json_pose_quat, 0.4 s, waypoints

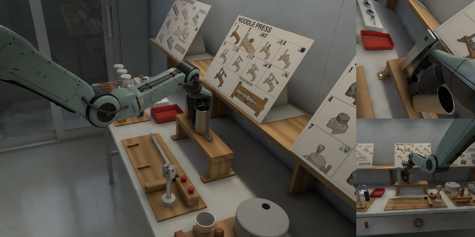R 748 309 146, 0 0 -100, 78 62 0, 9, tips 15 36 149, 25 74 150, 8 54 84, -14 50 75. Camera 280 -692 746, 32 81 -49, 94 -35 2
{"arm": {"position": [0.748, 0.309, 0.146], "rotation": [0.001, -0.435, -0.900, 0.002], "gripper": 0.009, "thumb": [0.015, 0.036, 0.149], "index": [0.025, 0.074, 0.150], "middle": [0.008, 0.054, 0.084], "ring": [-0.014, 0.050, 0.075]}}

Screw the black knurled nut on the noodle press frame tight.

{"arm": {"position": [0.747, 0.309, 0.147], "rotation": [0.001, -0.436, -0.900, 0.003], "gripper": 0.015, "thumb": [0.019, 0.031, 0.149], "index": [0.021, 0.080, 0.151]}}
